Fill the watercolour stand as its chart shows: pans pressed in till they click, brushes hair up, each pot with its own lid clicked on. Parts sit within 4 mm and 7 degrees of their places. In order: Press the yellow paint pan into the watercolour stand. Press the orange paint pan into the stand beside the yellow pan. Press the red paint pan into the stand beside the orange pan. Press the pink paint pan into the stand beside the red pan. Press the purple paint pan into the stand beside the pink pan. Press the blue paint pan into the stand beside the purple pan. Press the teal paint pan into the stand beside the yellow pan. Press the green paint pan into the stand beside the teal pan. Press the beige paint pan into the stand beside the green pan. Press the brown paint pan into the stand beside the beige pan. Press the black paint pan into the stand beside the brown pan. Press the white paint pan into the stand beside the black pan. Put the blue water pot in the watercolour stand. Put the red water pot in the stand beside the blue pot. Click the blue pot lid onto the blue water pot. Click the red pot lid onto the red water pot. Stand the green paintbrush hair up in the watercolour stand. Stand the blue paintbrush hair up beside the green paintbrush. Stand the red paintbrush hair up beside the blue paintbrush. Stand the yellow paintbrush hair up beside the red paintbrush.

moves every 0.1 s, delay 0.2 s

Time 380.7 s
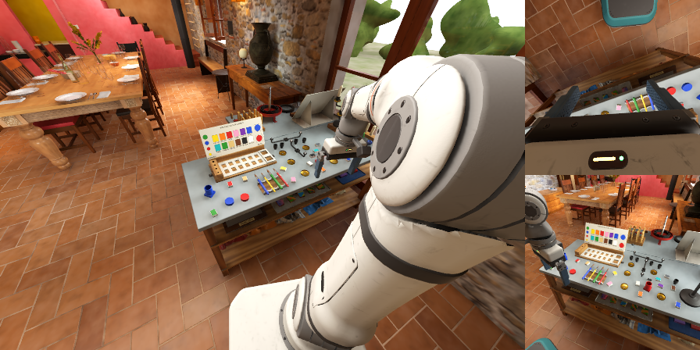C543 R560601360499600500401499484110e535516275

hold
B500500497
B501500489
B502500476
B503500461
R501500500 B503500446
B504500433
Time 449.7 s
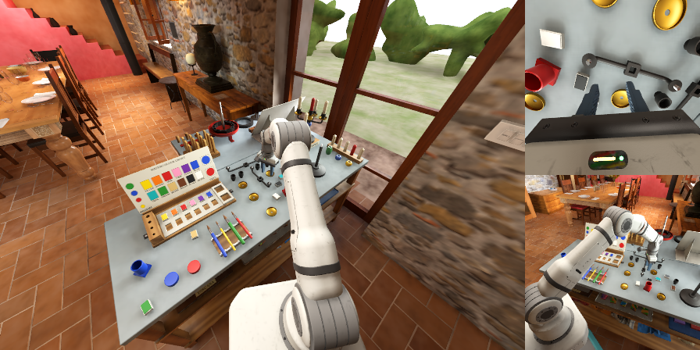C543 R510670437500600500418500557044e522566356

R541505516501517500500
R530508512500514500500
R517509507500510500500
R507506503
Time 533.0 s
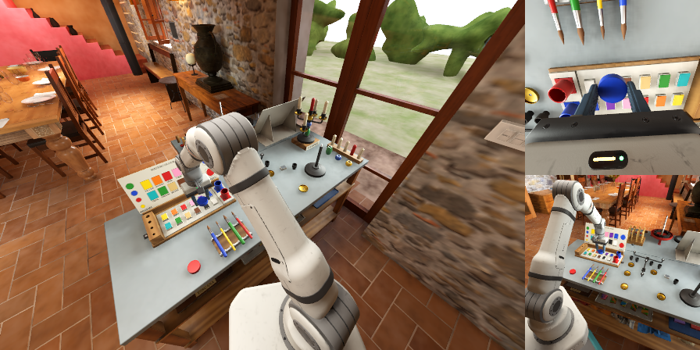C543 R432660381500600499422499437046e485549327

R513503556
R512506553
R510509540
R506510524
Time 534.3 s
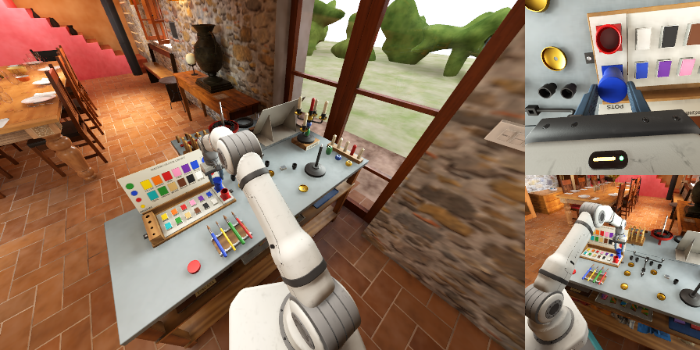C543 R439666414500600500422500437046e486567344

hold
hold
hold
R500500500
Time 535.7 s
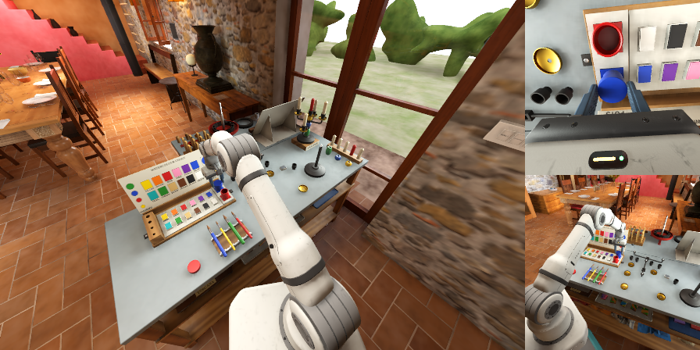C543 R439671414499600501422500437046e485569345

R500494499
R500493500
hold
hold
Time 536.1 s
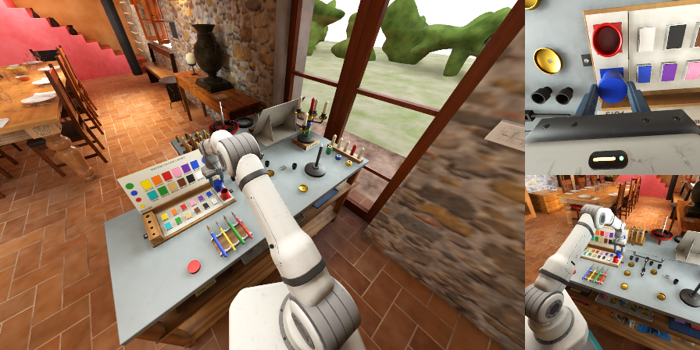C543 R439669414500600500422500437046e486568344

hold
R500502500
R500505500
R500505500
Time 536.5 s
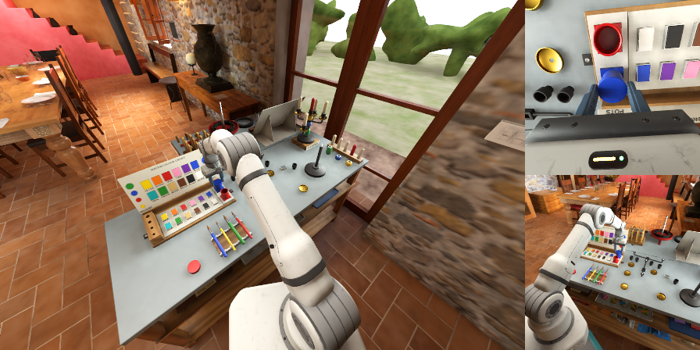C543 R439669414500600500422500437046e485568344

R500503500500500500514
hold
hold
hold
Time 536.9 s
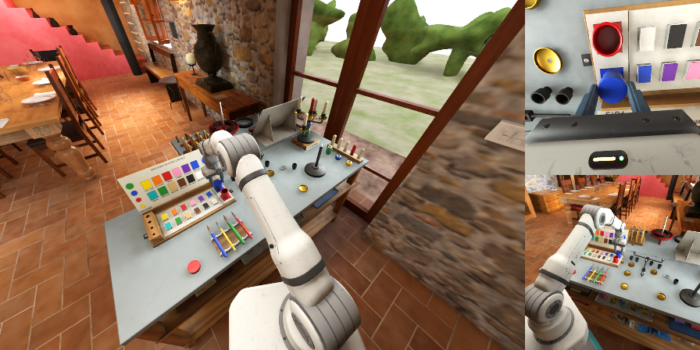C543 R439671414500600500422500437053e485569345

hold
hold
R500487498
R500474495
R499467481
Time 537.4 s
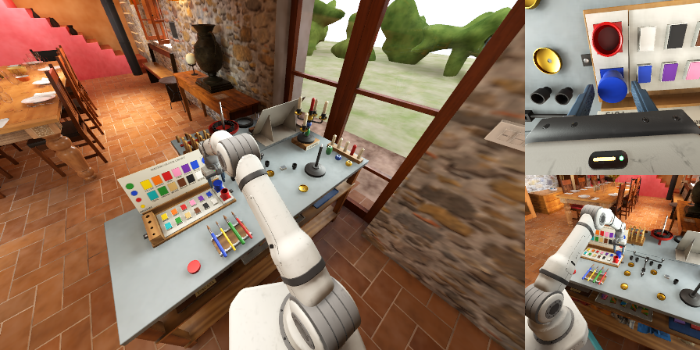C543 R439670414500600500422500437060e485568344

R498471466500500500506
R496481454
R496492448
R496502446
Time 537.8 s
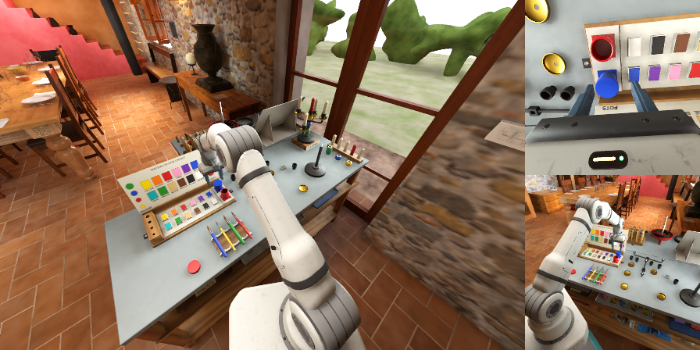C543 R439658404500600501422500437060e487555335

R496505446
R496507446
R496508447
R496508447
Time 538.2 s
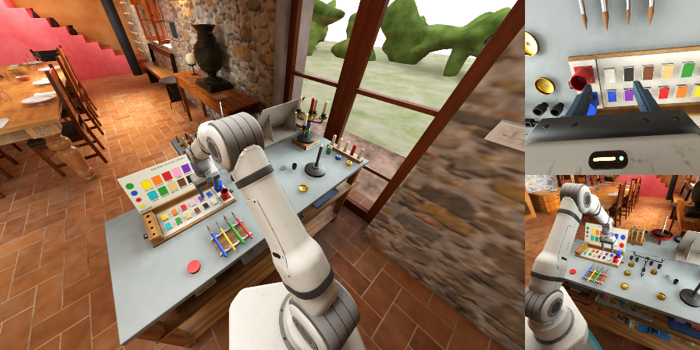C543 R437659382500600501422501438066e487545324

R496508446
R496508446
R496508447499500501500
R496508447
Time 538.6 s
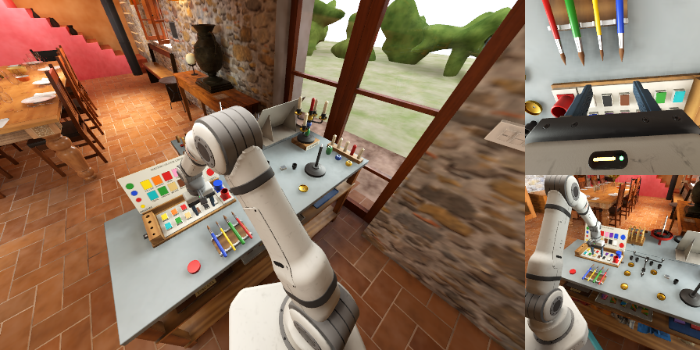C543 R436663360500600501422501438066e486539313

R496508447
R495508446
R496509447
R496510447
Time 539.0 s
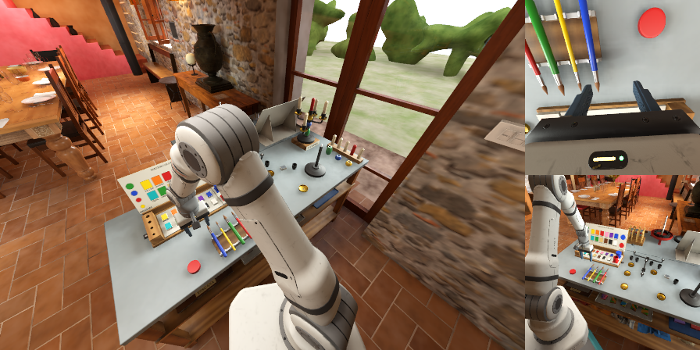C543 R435666338500600500422500438066e484535303

R496512450
R497513463
R499513479
R499508492
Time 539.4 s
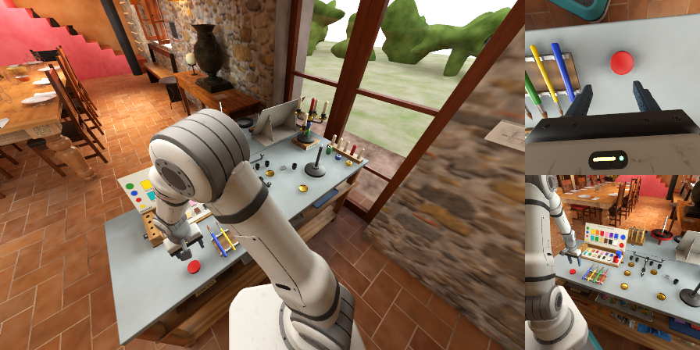C543 R433670320500600500422500438066e482534296

R500503497
hold
hold
R500507501
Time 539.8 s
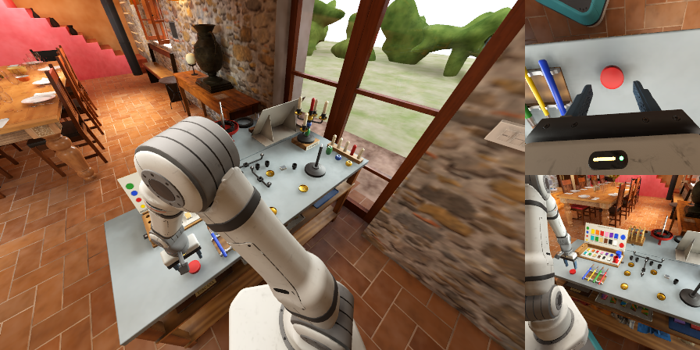C543 R433673314500600500422500438066e479536294

R500514500
R500522500
R501524500
R501521500
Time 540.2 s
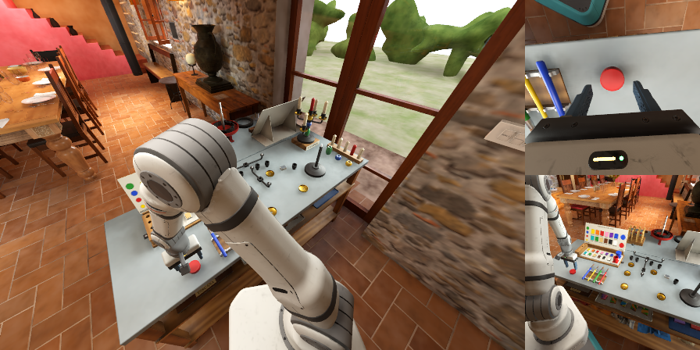C543 R433677314500600500422500438066e476538296

R501514500
R500507500
hold
hold
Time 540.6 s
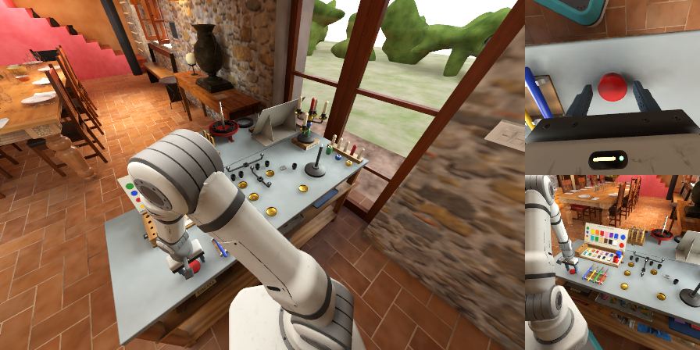C543 R434685314500600500422500438066e471542298

R500499500500500500460
R500499500500500500460
R500500500500500500460
R500500500500500500460
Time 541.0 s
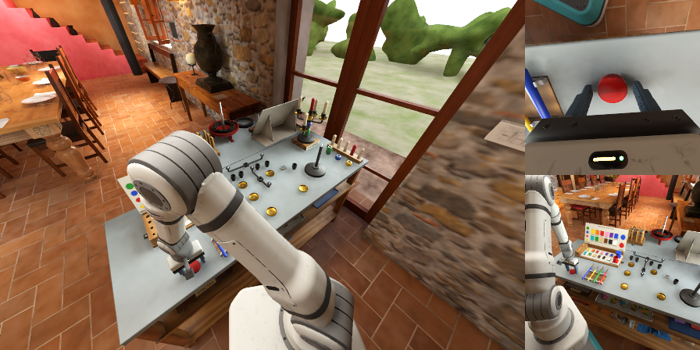C543 R433685314500600500422500438058e471542298

R500500500500500500460
R500500500500500500490
R500500500500500500490
R500500500500500500490
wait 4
R500487500
R500473500
